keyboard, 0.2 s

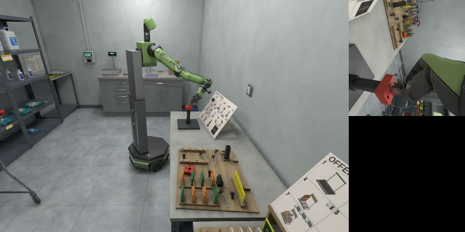R 158 503 1401, -77 64 -2, 1 -2 -100, 5, tips 15 33 124, 15 60 125, 6 45 63, -10 43 55. Base. Camera 1579, 0 42 91, 100 -1 0

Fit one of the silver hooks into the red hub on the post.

> f2 x5
